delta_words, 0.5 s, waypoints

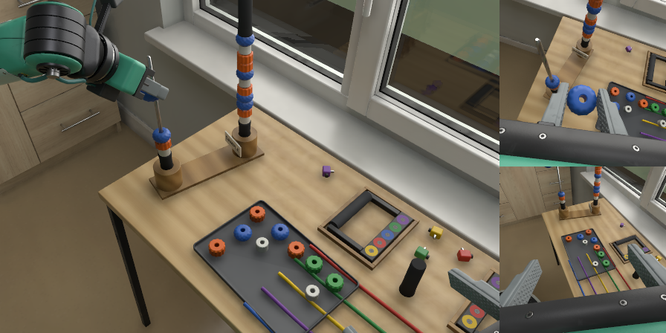R 156 423 227, -32 44 84, 89 -16 43, 110. L -158 482 659, 40 74 54, 81 -1 -59, 36. Base. Camera 817, 1 71 70, 100 -1 0

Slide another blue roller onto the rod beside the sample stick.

R right 0 tipaway 0 L left 37 up 35 away 58 ccw 3 close 36 B500500500
